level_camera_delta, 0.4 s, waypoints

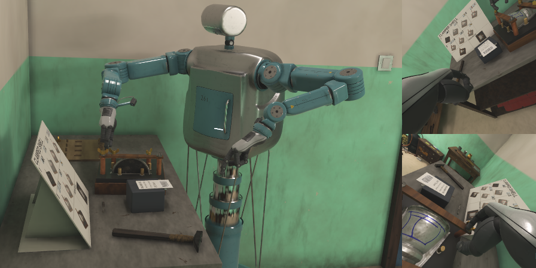R -303 539 1781, 0 100 0, -6 0 -100, 21, tips 15 21 124, 15 69 124, 6 43 74. L 163 547 1601, 0 100 0, 87 0 49, 0, tips 33 -78 95, 29 -110 121, 5 -40 64. Base. Camera 1535, 2 26 97, 100 -6 0

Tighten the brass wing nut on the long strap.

R492501474500494500501t500500500i501503501m500500500 L500500500t500500500i500500500m500500500 B500500500
